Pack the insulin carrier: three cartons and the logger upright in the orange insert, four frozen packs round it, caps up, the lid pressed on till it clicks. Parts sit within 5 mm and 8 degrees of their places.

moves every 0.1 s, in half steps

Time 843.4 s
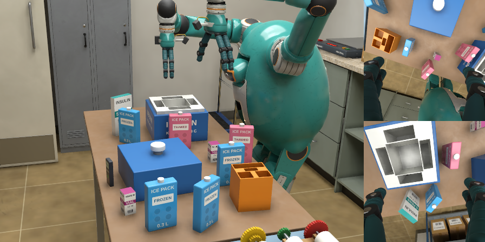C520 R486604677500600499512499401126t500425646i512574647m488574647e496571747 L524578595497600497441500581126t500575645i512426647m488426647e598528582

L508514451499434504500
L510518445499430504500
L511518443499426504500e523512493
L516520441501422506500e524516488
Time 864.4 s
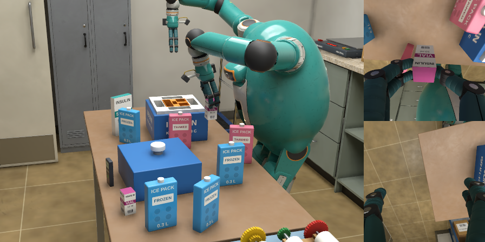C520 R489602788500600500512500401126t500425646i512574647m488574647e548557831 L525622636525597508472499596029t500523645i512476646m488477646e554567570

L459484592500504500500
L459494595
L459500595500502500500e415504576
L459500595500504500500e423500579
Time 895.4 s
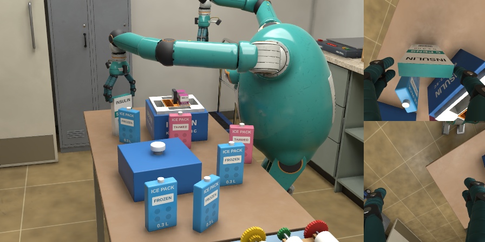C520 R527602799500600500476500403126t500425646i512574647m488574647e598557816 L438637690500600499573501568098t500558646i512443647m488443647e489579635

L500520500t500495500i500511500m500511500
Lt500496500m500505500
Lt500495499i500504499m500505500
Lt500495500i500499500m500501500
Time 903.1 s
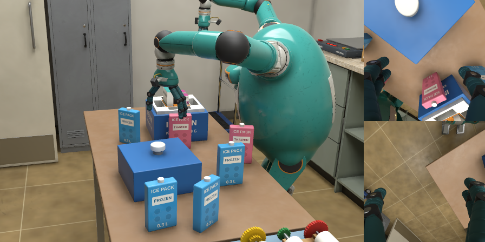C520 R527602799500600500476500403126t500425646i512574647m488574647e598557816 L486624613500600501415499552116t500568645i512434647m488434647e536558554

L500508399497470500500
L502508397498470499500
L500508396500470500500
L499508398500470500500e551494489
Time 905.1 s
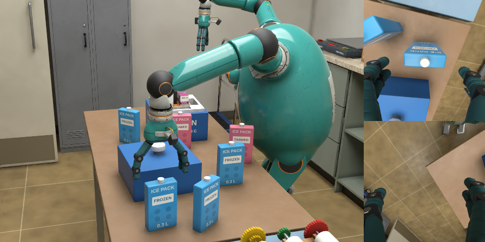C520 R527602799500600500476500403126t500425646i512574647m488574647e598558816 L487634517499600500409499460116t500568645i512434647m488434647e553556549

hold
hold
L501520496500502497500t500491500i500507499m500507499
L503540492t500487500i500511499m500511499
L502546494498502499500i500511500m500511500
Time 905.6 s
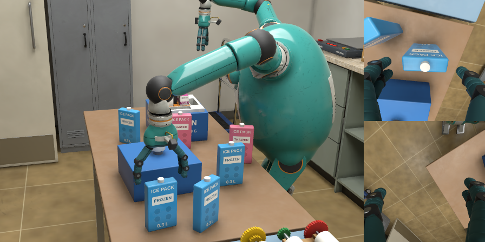C520 R527602799500600500476500403126t500425646i512574647m488574647e598558816 L487639517501600500408500461104t500561646i512440647m488440647e551557549

L501538498t500493500i500512500m500512500
L500522500t500496500i500512500m500512500
L500506500t500496500i500505500m500505500
Lt500494500i500505500m500505500
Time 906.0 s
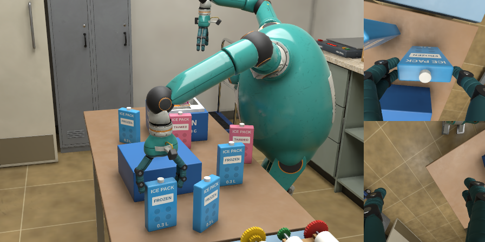C520 R527602799500600500476500403126t500425646i512574647m488574647e598558816 L487644516501600499408500461085t500554646i512451647m488451647e549558549

Lt500493500i500499500m500499500
L500500500t500493501i500509500m500509500
Lt500482500i500518499m500518499
Lt500473497i500526497m500527497
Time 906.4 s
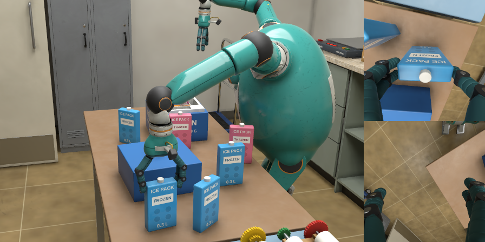C520 R527602799500600500476500403126t500425646i512574647m488574647e598558816 L487644516501600499408500461080t500551646i512453647m488454647e549558549

Lt500472497m500524497
Lt500469495i500526496m500526496
Lt500473497i500523497m500523497
L500496500t500472497i500524497m500524497
L500474500t500469495i500526496m500526496
L500448500t500468495i500527496m500527496
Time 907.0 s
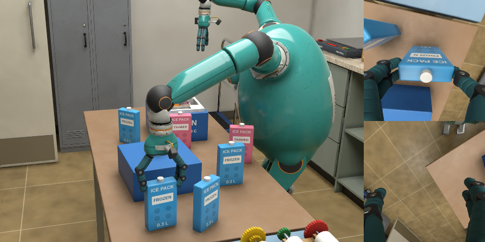C520 R527602799500600500476500403126t500425646i512574647m488574647e598558817 L487642516501600499408500461078t500551646i512455647m488455647e550558549

L500422503
L501404508500502500500e527488498
L499400527500508500500e528492497
L497410549500514500500
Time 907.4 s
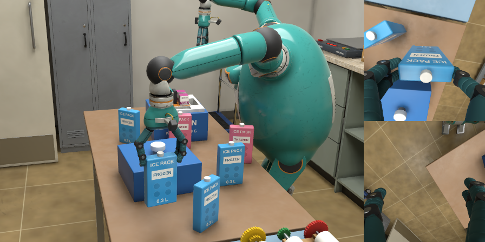C520 R527602799500600500476500403126t500425646i512574647m488574647e598557816 L487623519500600499407500463078t500551645i512455647m488455647e556555549

L496430570500522500500
L496448586500526500500
L495466598501528498500
L494476602501530498500
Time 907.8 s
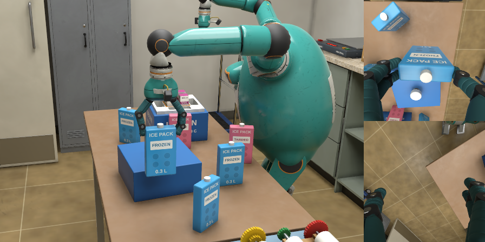C520 R527602799500600500476500403126t500425646i512574647m488574647e598558816 L486611537500600498402500481078t500551645i512455647m488455647e560553549

L494482602501530498500
L494484602500530500500
L496484603502530501500e486508499
L496482603503530500500
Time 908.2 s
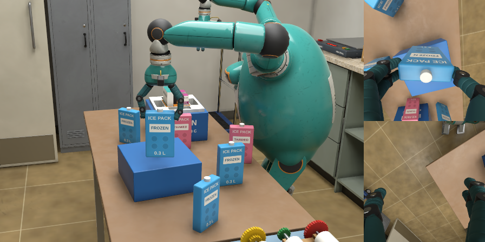C520 R527602799500600500476500403126t500425646i512574647m488574647e598558816 L485608559500600498400500504078t500551645i512455647m488455647e559553549

L493484603501530498500
L494484602501530498500
L494484602501530498500
L494482602502532501500
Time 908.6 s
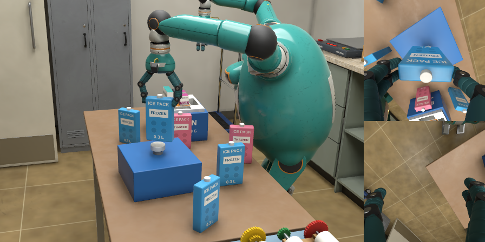C520 R527602799500600500476500403126t500425646i512574647m488574647e598558816 L483604582500600498404501526078t500551645i512455647m488455647e550554550

L494484602502532501500
L494484602501530498500
L493484603501530498500
L494482602500530500500e429502533
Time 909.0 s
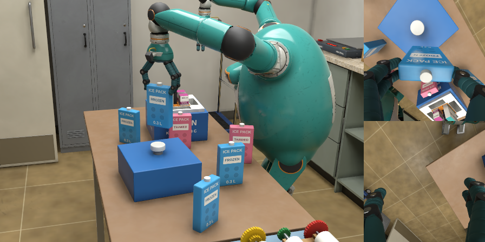C520 R527602799500600500476500403126t500425646i512574647m488574647e598558817 L482601605500600499412500548078t500551645i512455647m488455647e535556555

L494484602500530500500e427498542
L494482602500530500500e425494551
L494484602501530498500
L494482602503530500500
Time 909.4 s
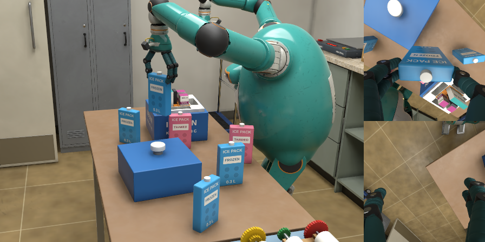C520 R527602799500600500476500403126t500425646i512574647m488574647e598557816 L480598628500600499426501567078t500551645i512455647m488455647e519555566

L493484603502530501500
L493484603500530500500
L494482602500530500500
L494484602502530501500
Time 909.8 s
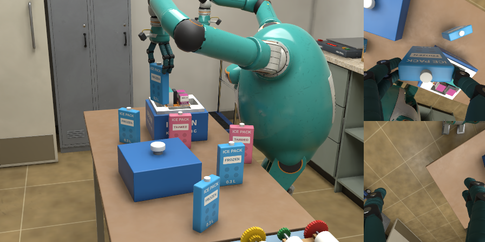C520 R527602799500600500476500403126t500425646i512574647m488574647e598557816 L479595648500600499441501581078t500551645i512455647m488455647e504555583

L494484602503530500500
L496486603501530498500e467478591
L494494602500530500500e478470590
L494506599502528501500e480488588
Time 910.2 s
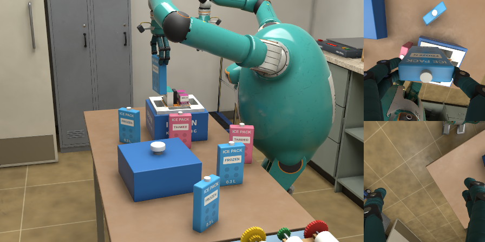C520 R527602799500600500476500403126t500425646i512574647m488574647e598557816 L478592670501600499461501592078t500551645i512455647m488455647e496551603

L494534586502526501500e479512572
L496560568502520501500
L498566539502510501500
L499554514502504501500
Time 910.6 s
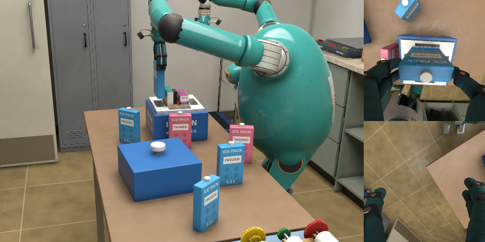C520 R527602799500600500476500403126t500425646i512574647m488574647e598557816 L477603688500600499478501598078t500551645i512455647m488455647e492556616

L500534503
L502514501
hold
hold
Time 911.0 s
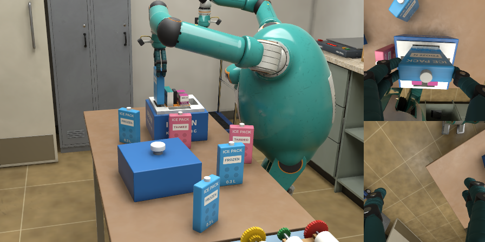C520 R527602799500600500476500403126t500425646i512574647m488574647e598557816 L477608689500600500478500598078t500551645i512455647m488455647e491558616

hold
hold
L500502500
L499506502
L500510503
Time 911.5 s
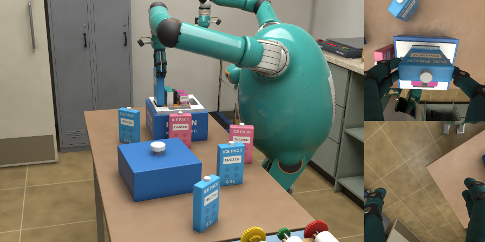C520 R527602799500600500476500403126t500425646i512574647m488574647e598557816 L477609689500600500478500598078t500551645i512455647m488455647e491559616

L500510503
L500508500
L500506500
hold
